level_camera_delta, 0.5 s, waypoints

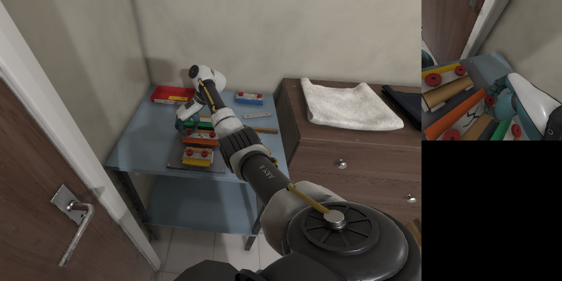R -78 552 590, 0 100 0, -94 0 -33, 19, tips 15 29 124, 24 63 125, 6 62 125, -10 42 56, -22 42 51. Base. Head -39 44. Camera 611, 1 72 70, 100 -2 0

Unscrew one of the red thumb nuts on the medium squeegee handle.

R501500500500559500517t500493500i500509500m500510501r500498506l501498505 B500500500 E501500
